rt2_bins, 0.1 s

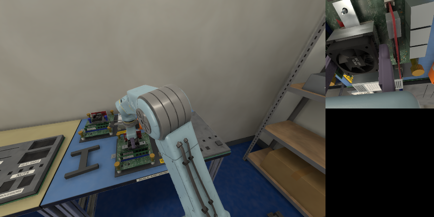R 518 189 59, 0 0 -100, 100 -1 0, 63. Camera 26 160 528, 82 -23 -53, -28 -96 0

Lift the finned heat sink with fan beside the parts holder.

0 128 128 128 128 128 128 31
